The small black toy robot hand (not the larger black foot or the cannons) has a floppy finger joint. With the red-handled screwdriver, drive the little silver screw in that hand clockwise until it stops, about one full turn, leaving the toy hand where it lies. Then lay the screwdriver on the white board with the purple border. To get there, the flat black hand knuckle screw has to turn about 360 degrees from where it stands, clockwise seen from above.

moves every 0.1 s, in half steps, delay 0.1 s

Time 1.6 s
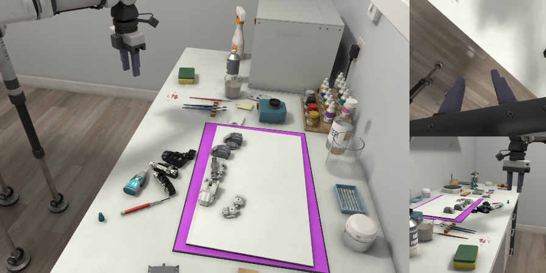C536 R447615480500600501562501422045e381554421

R511528395497600499500
R511530395498602501500
R509530396500602500500
R509530396499602498500
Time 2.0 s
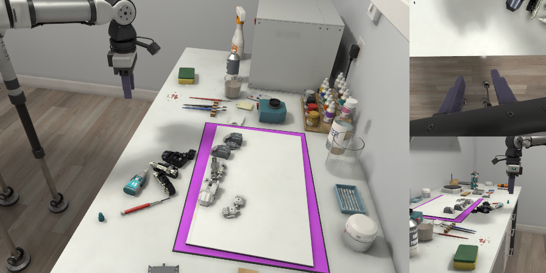C536 R450622455500600500485500401045e369554416

R509528394499600498500
R511528395500600500500
R511528395500602500500
R509528396499602498500
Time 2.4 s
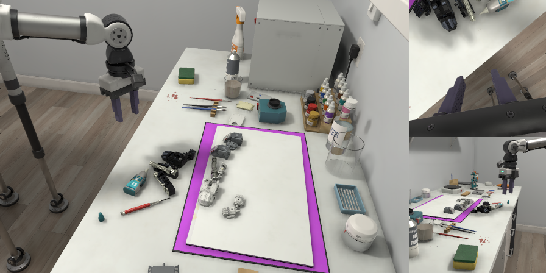C536 R451627436500600500430500429045e365554414

R509528396499600498500
R509530396499600498500
R510530398500602500500
R509528396500602500500
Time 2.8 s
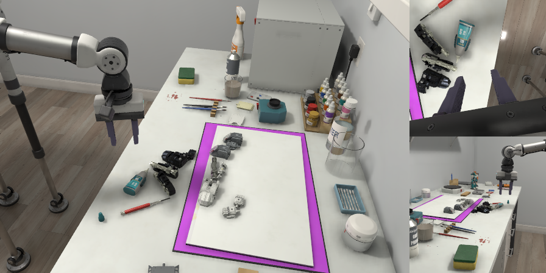C536 R453634415500600500400500494045e364556413

R510528398500600500500
R509528396497600499500
R510528404497596499500
R509524411499588498500
